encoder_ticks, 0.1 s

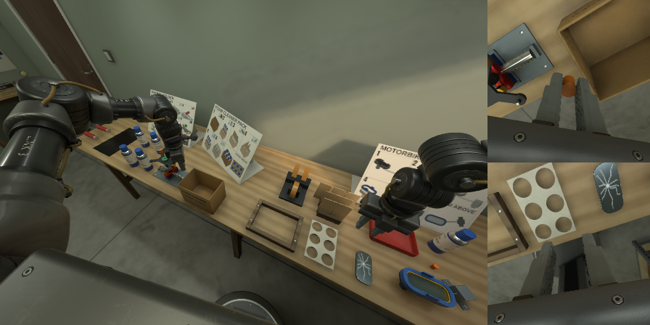R joints 109 43 -118 129 -70 2 12, 419 -291 241, 0 0 -100, -34 -94 0, 31. L joints 101 43 -124 83 -64 11 -106, 562 417 181, 0 0 -100, -83 -56 0, 15. Torso joints 835. Base. Camera 129 20 733, 68 17 -71, 24 -97 0
3294,2543,705,3512,1247,2071,2183,31,3195,2542,635,2994,1315,2174,838,15,835,0,0,2048

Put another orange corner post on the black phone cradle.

3294,2542,705,3515,1247,2070,2187,31,3194,2554,636,2972,1311,2181,853,0,835,0,0,2048
